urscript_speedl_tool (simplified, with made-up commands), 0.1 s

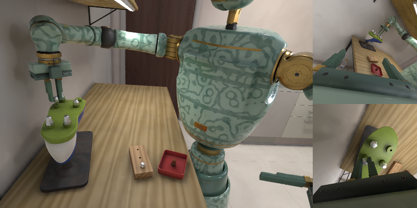R -327 264 577, -1 100 0, 69 1 73, 17. L 235 296 223, -94 15 32, 24 -40 88, 110. Base. Camera 497, 3 41 91, 100 -8 0

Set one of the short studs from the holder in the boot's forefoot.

right: speedl(in_tool([0.003, 0.000, 0.018, 0.00, 0.00, 0.00]), a=5)
right: rq_move(229)
left: speedl(in_tool([0.000, 0.000, 0.000, 0.00, 0.00, 0.00]), a=5)
left: rq_move(0)
set_base([0.000, 0.000, 0.00])
